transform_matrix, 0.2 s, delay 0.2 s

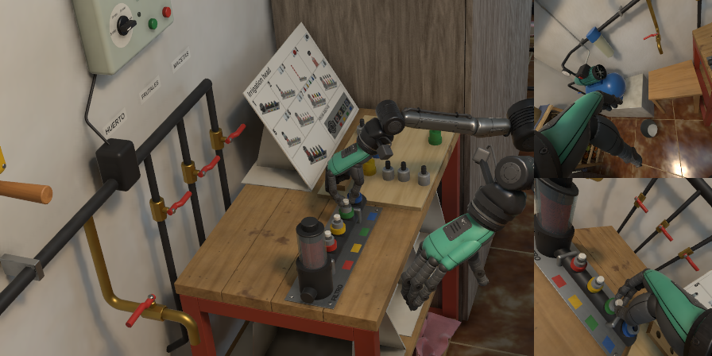R 559 -284 848, 2 1 -100, 100 -3 2, 6, tips 15 34 124, 24 57 126, 6 54 125, -10 43 56, -22 42 51. L 428 305 1075, 0 0 -100, -99 -17 0, 96, tips 15 12 123, 21 -106 124, 4 -106 125, -13 -107 122, -28 -104 102. Base. Camera 594 1346 1970, 7 -84 -54, -99 -1 -11
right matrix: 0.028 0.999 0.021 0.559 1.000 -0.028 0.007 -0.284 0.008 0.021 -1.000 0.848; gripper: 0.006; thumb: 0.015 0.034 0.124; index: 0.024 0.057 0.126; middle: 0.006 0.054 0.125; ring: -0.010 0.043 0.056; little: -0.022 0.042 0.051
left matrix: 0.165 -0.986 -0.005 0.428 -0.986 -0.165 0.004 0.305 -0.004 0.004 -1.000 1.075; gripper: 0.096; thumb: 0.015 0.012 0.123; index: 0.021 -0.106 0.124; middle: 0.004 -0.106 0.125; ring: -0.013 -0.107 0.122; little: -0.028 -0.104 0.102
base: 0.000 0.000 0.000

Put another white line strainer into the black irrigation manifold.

right matrix: 0.029 0.999 0.021 0.559 1.000 -0.029 0.007 -0.284 0.008 0.021 -1.000 0.851; gripper: 0.009; thumb: 0.015 0.033 0.124; index: 0.024 0.058 0.126; middle: 0.006 0.056 0.125; ring: -0.011 0.043 0.056
